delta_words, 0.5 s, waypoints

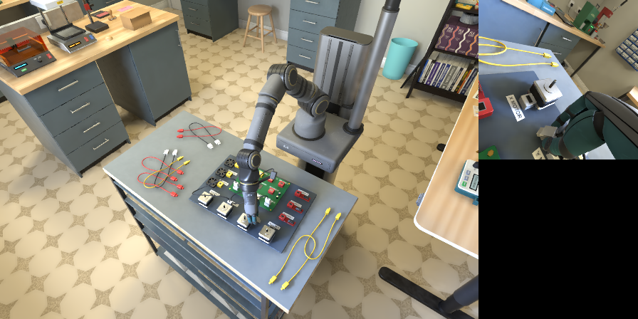R 13 869 528, 14 99 2, -20 5 -98, 7, tips 13 25 105, 13 53 106, 5 37 62. Base. Camera 1758, -4 73 68, 100 5 0

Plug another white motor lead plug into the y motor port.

R up 6 tipaway 0 close 7t501514495i502486494m500500496
